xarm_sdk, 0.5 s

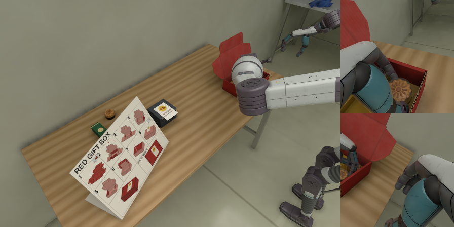R 563 -272 953, 6 19 -98, 99 12 8, 70, tips 21 13 153, 30 103 155, 6 104 155. L 634 -56 832, -32 -27 -91, -65 76 0, 33, tips 22 -21 154, 22 -93 154, 9 -56 79. Base. Camera 188 1099 1697, 52 -46 -72, -69 -72 -4
right.set_servo_cartesian([563.4, -272.5, 953.3, 175.2, -10.2, 97.5])
right.set_gripper_position(503)
right.move_thumb(21.3, 12.9, 153.1)
right.move_index(29.8, 103.5, 154.9)
right.move_middle(5.6, 103.8, 154.7)
left.set_servo_cartesian([634.2, -55.6, 831.8, 179.9, -24.9, -139.3])
left.set_gripper_position(239)
left.move_thumb(21.6, -20.9, 153.5)
left.move_index(21.7, -93.3, 154.4)
left.move_middle(8.8, -56.2, 78.9)
base.move(0.0, 0.0, 0.0)

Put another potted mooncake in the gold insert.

right.set_servo_cartesian([563.6, -273.1, 953.1, 175.2, -10.2, 97.5])
right.set_gripper_position(505)
right.move_thumb(21.4, 12.6, 153.1)
right.move_index(29.8, 103.6, 154.9)
right.move_middle(5.6, 103.9, 154.7)
left.set_servo_cartesian([633.9, -55.3, 824.7, 180.2, -24.9, -139.2])
left.set_gripper_position(132)
left.move_thumb(23.0, -37.5, 151.4)
left.move_index(23.9, -77.6, 152.6)
left.move_middle(8.8, -56.3, 78.9)
